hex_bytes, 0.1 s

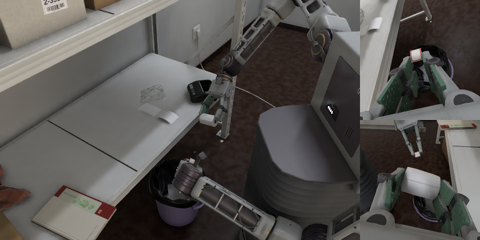R 126 795 969, -38 57 -73, -77 25 59, 64. L 33 879 758, 6 65 76, 93 25 -28, 20. Camera 1357, 0 65 76, 100 0 0

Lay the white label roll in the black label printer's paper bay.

7B48B27377A075686486F7B67D78AA83A789880E7E
